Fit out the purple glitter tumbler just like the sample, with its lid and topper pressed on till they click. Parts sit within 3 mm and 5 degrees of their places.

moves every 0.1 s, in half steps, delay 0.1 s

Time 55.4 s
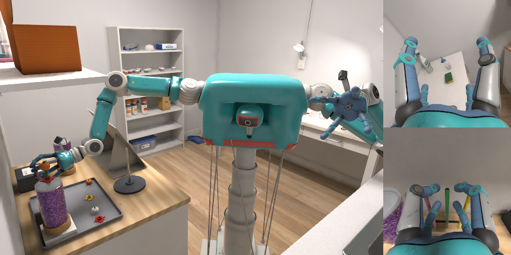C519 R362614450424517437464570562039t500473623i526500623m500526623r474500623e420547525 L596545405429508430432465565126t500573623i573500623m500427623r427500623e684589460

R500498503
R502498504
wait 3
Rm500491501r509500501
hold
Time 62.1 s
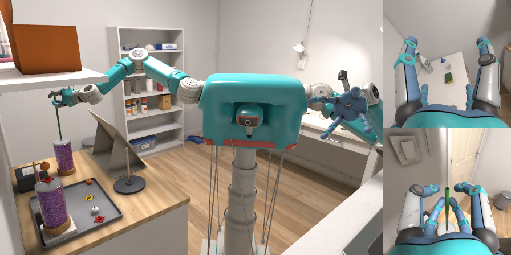C519 R342568538405517527531570564025t500474623i526500623m500511623r489500623e437526571 L596545405429508430432465565126t500573623i573500623m500427623r427500623e684589460

R499502502
R502502501
R502502501
hold
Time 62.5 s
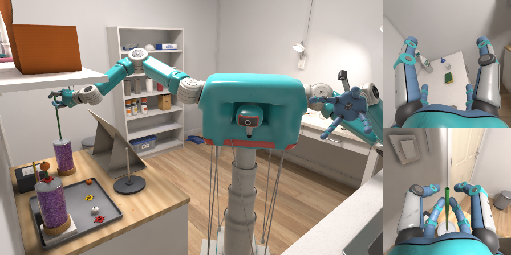C519 R342568538405517527531570564025t500474623i526500623m500511623r489500623e437526570 L596545405429508430432465565126t500573623i573500623m500427623r427500623e684589460

R499502502
R500506500
R500504500e499508502
hold
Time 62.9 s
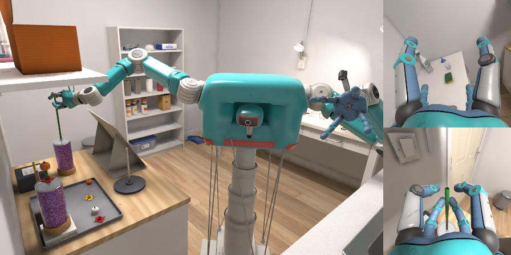C519 R342570538405517527531570565025t500474623i526500623m500511623r489500623e436526570 L596545405429508430432465565126t500573623i573500623m500427623r427500623e684589460

hold
hold
hold
R499512502
R499528502
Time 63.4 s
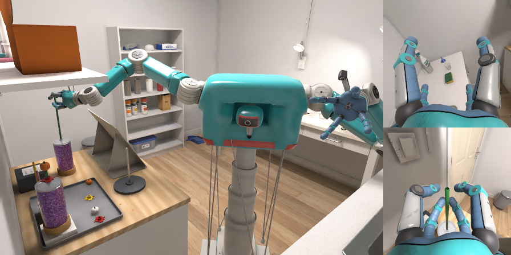C519 R341570538405517527531570564025t500474623i526500623m500511623r489500623e436527570 L596545405429508430432465565126t500573623i573500623m500427623r427500623e684589459

R499552502
R499574502
R497592500
R496598499
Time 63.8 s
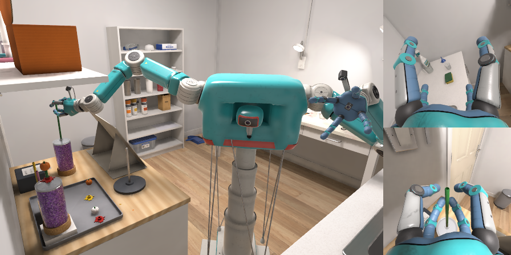C519 R341581538405517527531570564025t500474623i526500623m500511623r489500623e433529565 L596545405429508430432465565126t500573623i573500623m500427623r427500623e684589459

R496596502
R496588502
R499570502
R502548501
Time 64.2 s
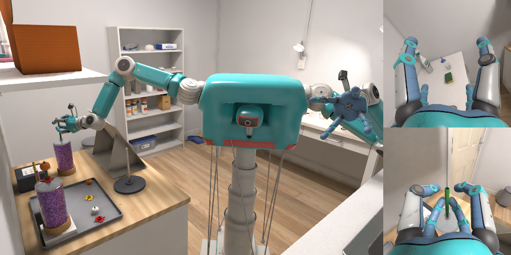C519 R340602538405517527531570565024t500474623i526500623m500511623r489500623e425535550 L596545405429508430432465565126t500573623i573500623m500427623r427500623e684589459

R502532501
R500522503
R500512503
hold
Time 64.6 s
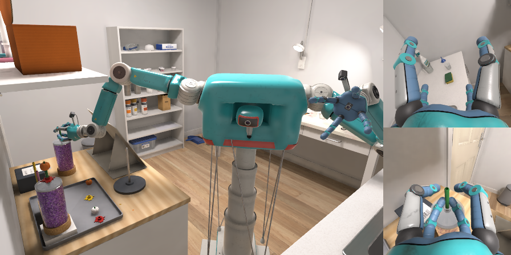C519 R340611538405517527531570564024t500474623i526500623m500511623r489500623e422539542 L596545405429508430432465565126t500573623i573500623m500427623r427500623e684589459

hold
Rt500503500i497500500m500509500r491500500
Rm500509499r491500499
Rm500509499r491500499
Rm500510500r490500500
